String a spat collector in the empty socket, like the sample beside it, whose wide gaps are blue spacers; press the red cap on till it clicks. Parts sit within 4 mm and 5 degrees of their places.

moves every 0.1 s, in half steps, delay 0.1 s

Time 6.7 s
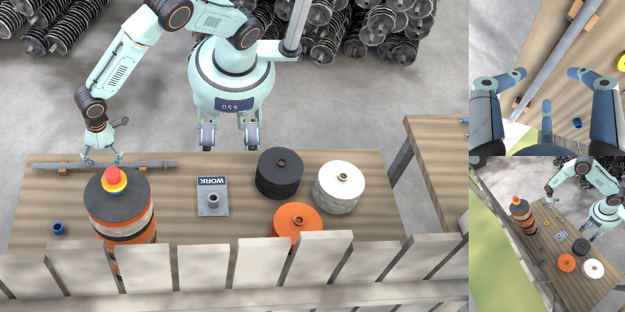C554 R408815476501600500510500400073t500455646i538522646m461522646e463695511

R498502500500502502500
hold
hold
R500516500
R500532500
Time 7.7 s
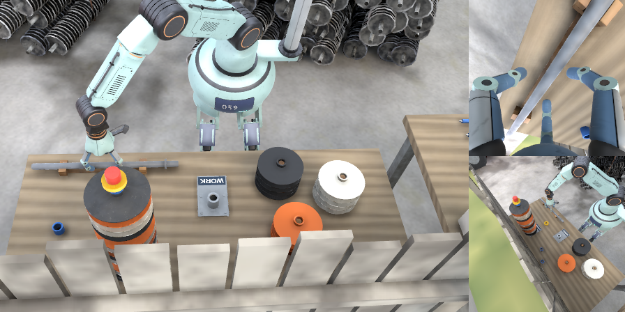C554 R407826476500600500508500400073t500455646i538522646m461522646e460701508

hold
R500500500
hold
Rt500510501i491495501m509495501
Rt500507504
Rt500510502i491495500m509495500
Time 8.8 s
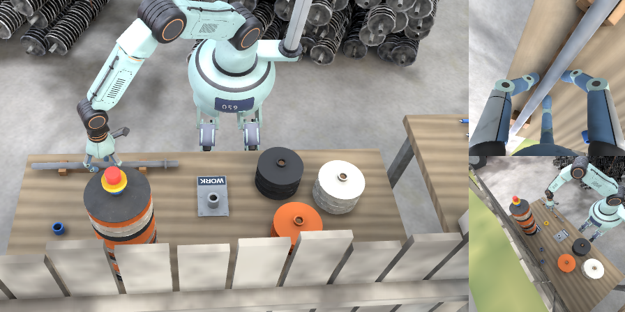C554 R407828476500600500508500400042t500479648i529517647m471517647e459703508

Rt500517494i496496500m504497500
Rt500517493i497494499m504494499
Rt500518492i497491497m505492498
Ri497488496m505489497
Ri498486496m505486496
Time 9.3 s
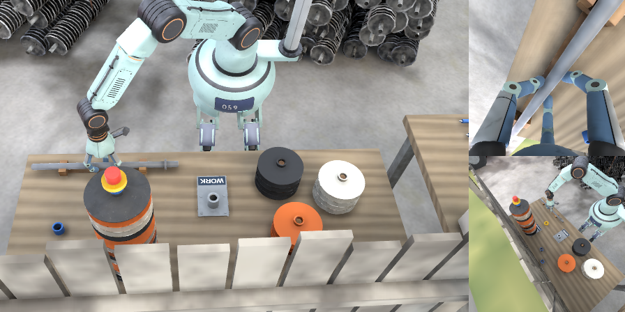C554 R407828476500600500508500400037t500488647i528519647m472519647e459703508

R500496498i497485496m505484496
R500474498
R500452500
R502450499
R512458494500498502500
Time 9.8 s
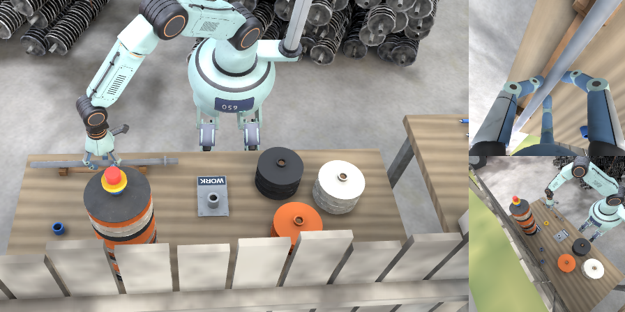C554 R407823476500600500508500400037t500486648i528517646m472517647e461699509

R536462480500490510500
R560462465498482518500
R574458458495478523500
R579452461490476524500
R576448466486476524500
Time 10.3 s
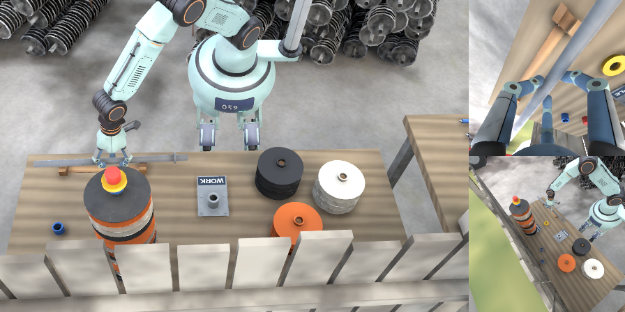C554 R418812469487599497519499402037t500486648i528517646m472517647e474688510

R573448470484476523500
R568448473481476520500
R565448476479476518500
R560450481478476515500
R555452482478476513500
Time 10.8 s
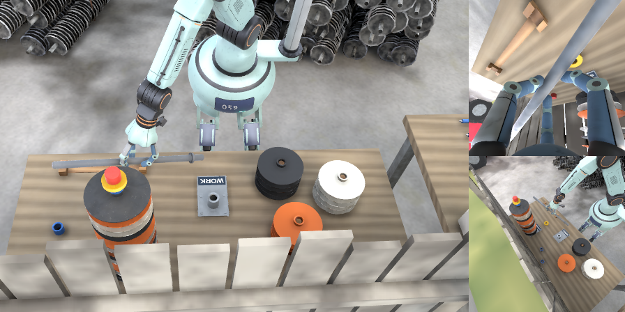C554 R437797460469592476542490410037t500486648i528517646m472517647e494674518

R544460486481480512500
R531472491486486509500
R527478490488488506500
R529476490489486504500
R538468488483480504500
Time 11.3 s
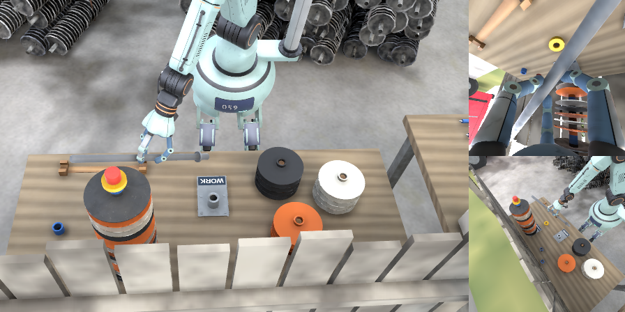C554 R448787456466583456558482421037t500486648i528517646m472517647e502667527

R544460488478474507500
R546458486475474509500
R545458484475472509500
R543458483478470507500
R541460485478470507500
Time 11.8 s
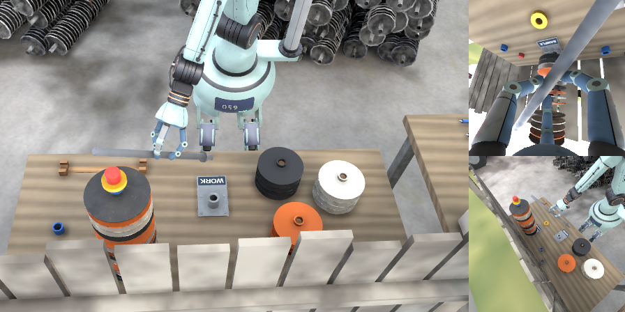C554 R459776452472570434576473440037t500486648i528517646m472517647e508663535

R539464484478470507500
R537466484480470508500
R535468483480470508500
R535472483480468508500
R532474485480466508500
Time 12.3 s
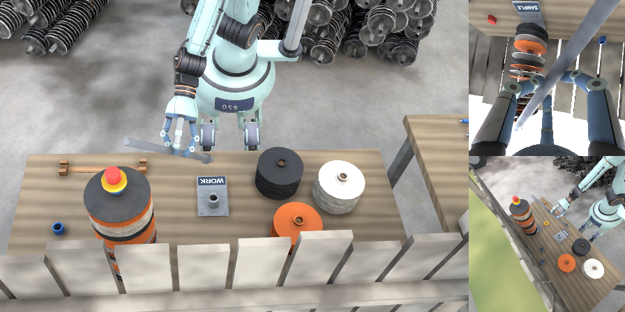C554 R470766447489554416591471470037t500486648i528517646m472517647e509662539

R528476484482468508500
R528480486482468508500
R527484488482468506500
R525488489482468506500
R525490491480468508500
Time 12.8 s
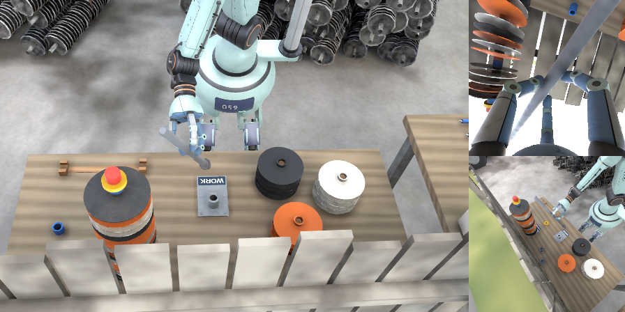C554 R480760442513539409597476504037t500486649i528517646m472517647e505664535

R524492493480466506500
R522494495480468506500
R521498499481468504500
R522500503481468504500
R519502505479468501500
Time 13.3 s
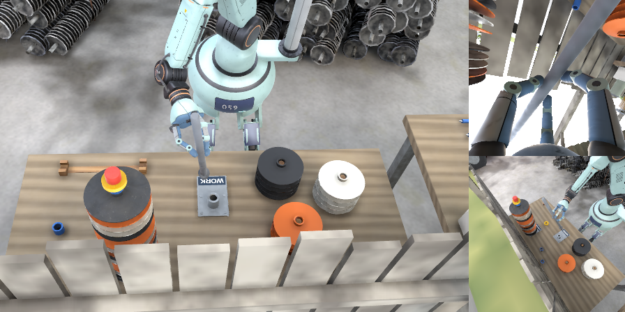C554 R487757441539524411592485537037t500486649i528517646m472517647e497668526

R519504506477468501500
R520508511478470499500
R519508515478472497500
R518506512481476495500
R514504509486482497500
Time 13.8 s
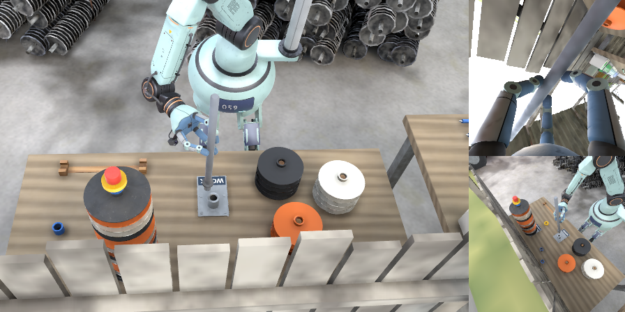C554 R493759444564507423577496564037t500486649i528517646m473517647e486677516

R509504506492490498500
R505502503494494499500
hold
hold
hold
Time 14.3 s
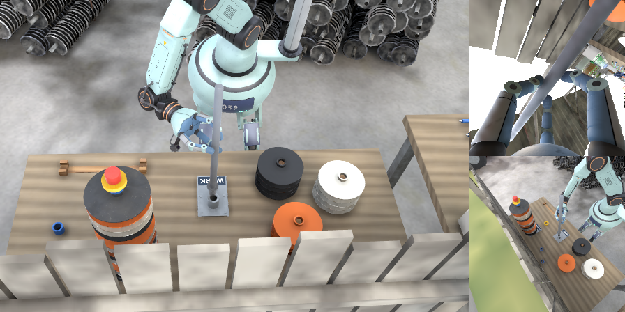C554 R496759445571500430570500571037t500486649i528517646m473517647e483681512

R502504500
R505506503
R507508506
R507508506
R505508503
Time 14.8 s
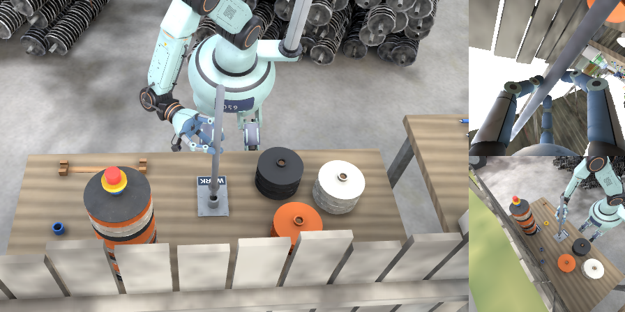C554 R497761446571500430570500571037t500486649i528517646m473517647e483682512

R504508501
R500508498
R499510498
R499510498
R499510496
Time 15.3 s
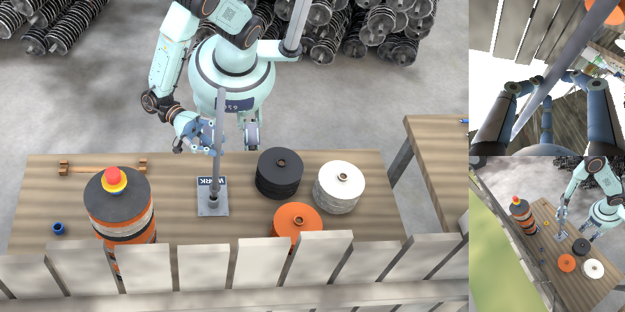C554 R498763446571500430570500571037t500486649i528517646m473517647e482683510

R497510495
R495510495
R495508495
R497508495
R499510498
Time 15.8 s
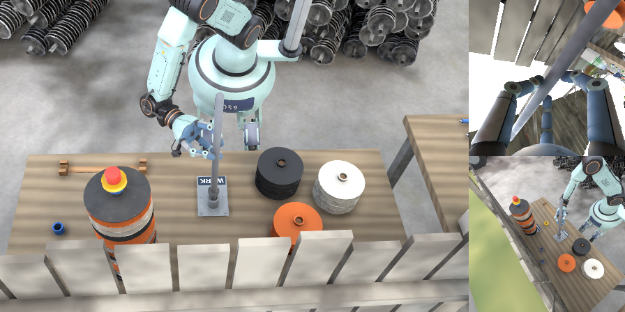C554 R497766445571500430570500571037t500486649i528517646m472517647e480686508

R500512500
R502514500
R503514503
R501516502
R501516502
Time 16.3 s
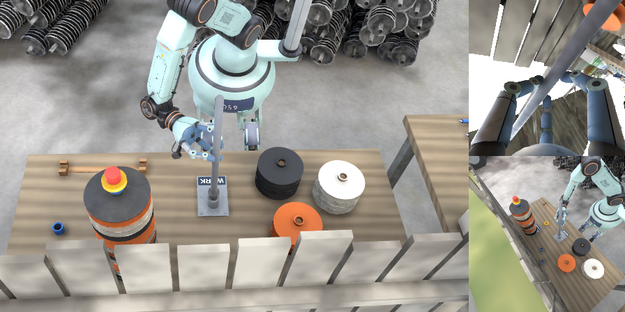C554 R497768445571499430570500571037t500486649i527516646m472516647e479687507

R501516502
R503516503
R501516502i501499502m501499500
R502516500
R502516500i501497503m502497500
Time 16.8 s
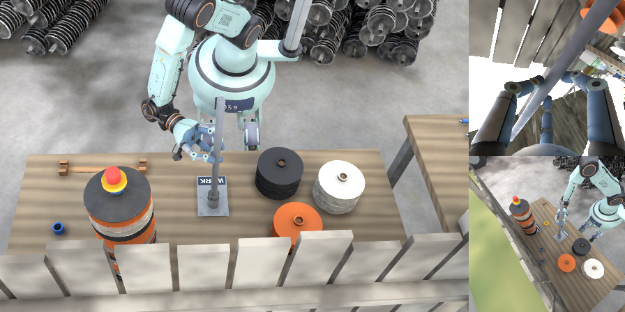C554 R497771446571499430570500571038t500488648i527519647m471520647e478690506

R500516500i502492502m503489499
R500516500502500500500i501487500m505484497
R500516500i500486497m507483496
R502516500
R502516499
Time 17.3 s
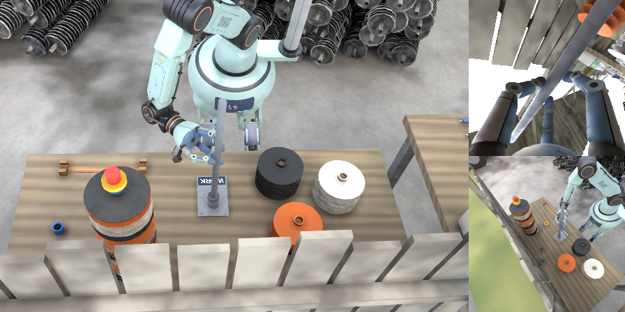C554 R497774446571500430570500571037t500489647i528520648m471521647e477692504

R500518498
R500500500500500500500
hold
Ri501495499m502493499
Ri501493497m502490498
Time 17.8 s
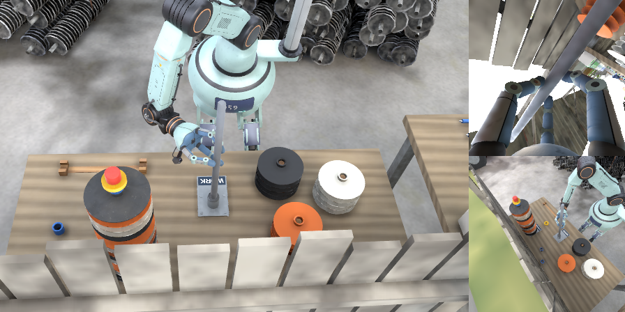C554 R497775446571500430570500571038t500489647i528520647m471521647e476693504

Ri502490497m503486497
Ri501488497m505484496
R500500500502500500500t500515492i498489497m508485496
Rt500507497i499496499m504494499
Rt500500499i500501500m499500500
Rt500498500i502502500m497501500
Rt500496500i504502500m495502500
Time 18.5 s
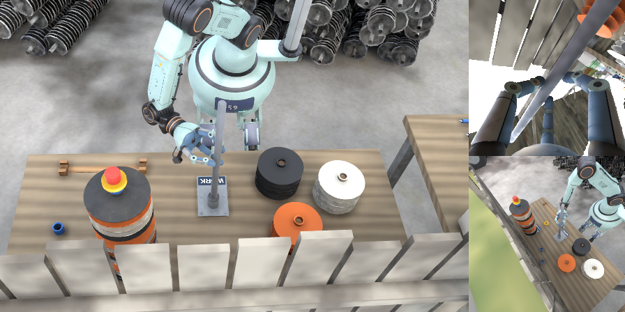C554 R497775446571500430570500571040t500487648i528520646m471522647e476692504

R487500513t500482499i512505500m489504500
R468500534t500469498i520509500m477509499
R461500542504500499500t500475499i514505500m485506499
R469500536513502497500t500486499i505501500m495501499
R485500527524502495500i497497500m505496500
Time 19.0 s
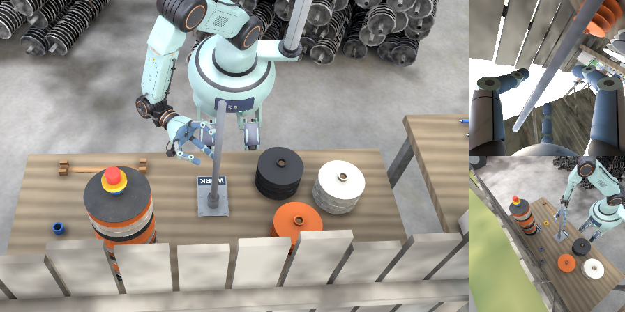C554 R491775452571502429571497571085t500458646i546528646m452529646e473692507

R504502519530502493500i494496500m508495500
R513502515535504492500i494496500m507495500
R517502514537504492500m504497500
R517502514537504492500
R518504512537502492500
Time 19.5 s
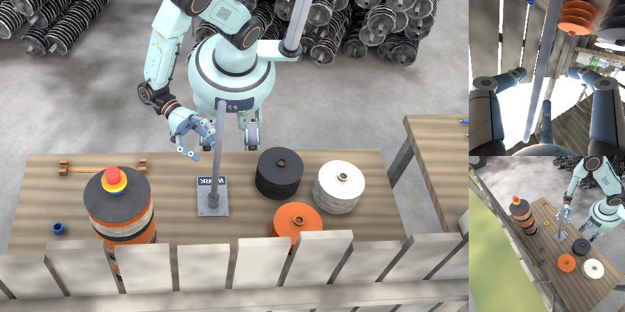C554 R492776458569518430572472563075t500455646i539523646m460523646e476684513

R518506510537502492500
R520506511537504492500
R524506512537504492500
R528508513535502492500
R534510512535502492500
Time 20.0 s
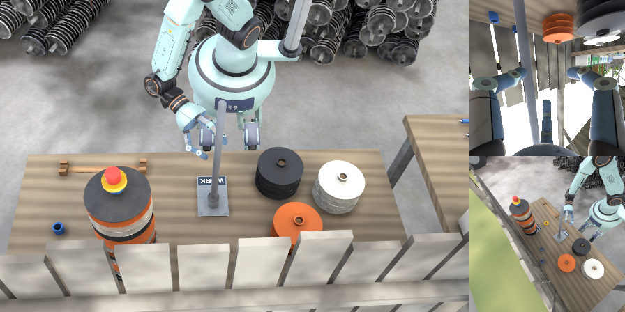C554 R498778461568536437571446546074t500455646i539523646m461523646e485676518

R540510511537504490500
R548510513537504492500
R556512515537502492500
R564514515537502492500
R570516516537504492500
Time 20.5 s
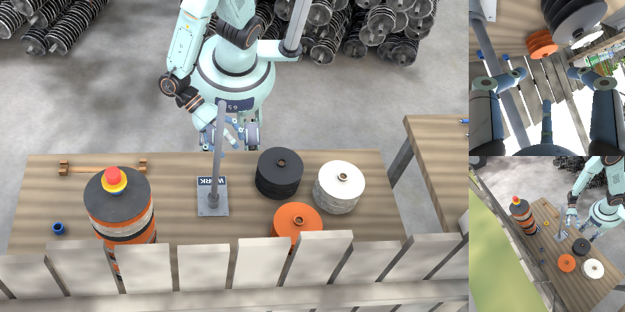C554 R511782465570551449567429521074t500455646i539523646m461523646e494672521

R576514516537504492500
R584514518537502490500
R584516518537502492500
R582516517537504492500
R566512515530502493500
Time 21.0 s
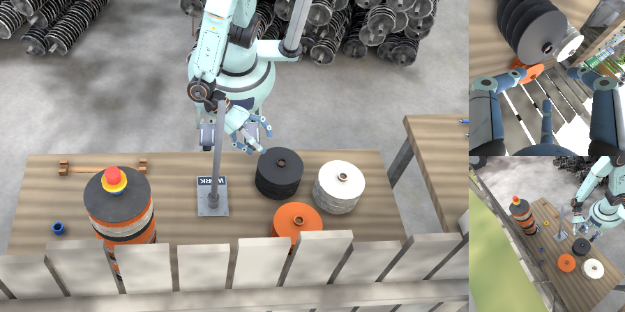C554 R533786470572560466561422492074t500455646i539523646m461523646e504669522

R543510510522502495500
R522508503513502497500
R510504500507500497500
R504500501
R502500500502500499500
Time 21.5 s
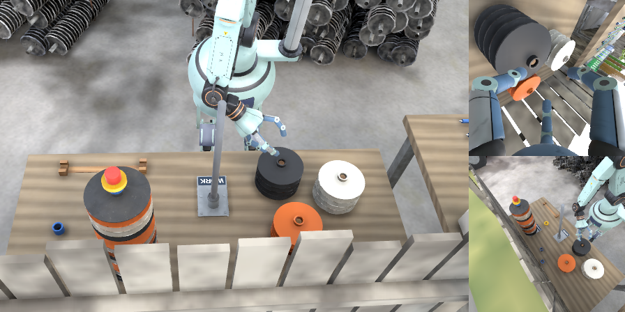C554 R542788472574562474558421479074t500455646i539523646m461523646e508670520

hold
hold
Rt500502500i498499500m502499500
Rt500512502i494496500m507496500
Rt500509503
Rt500519497
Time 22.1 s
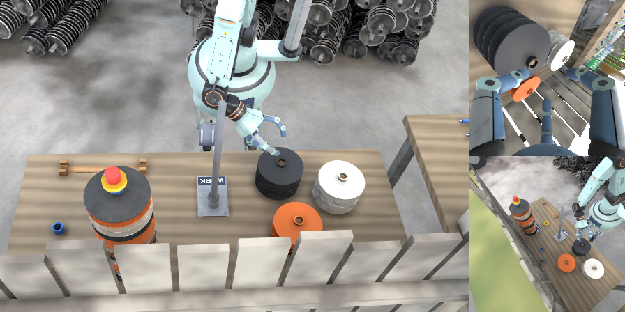C554 R543788472574562474558421478064t500462647i536521647m464521647e508670520

Rt500526490
Rt500525489
Rt500522488
Rt500518489
Rt500516490
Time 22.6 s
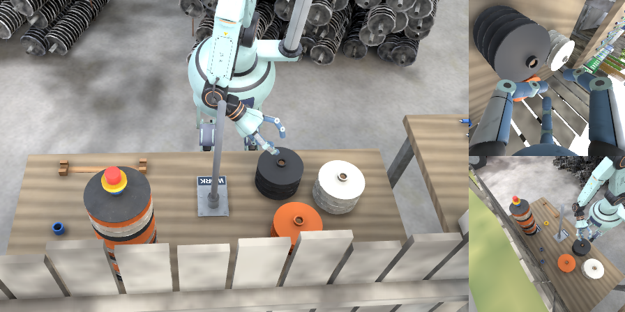C554 R543788472574562474558421478037t500496634i533519647m467519647e508670520

Rt500514490
Rt500512491
Rt500512486
Rt500513483
R500504500t500511485
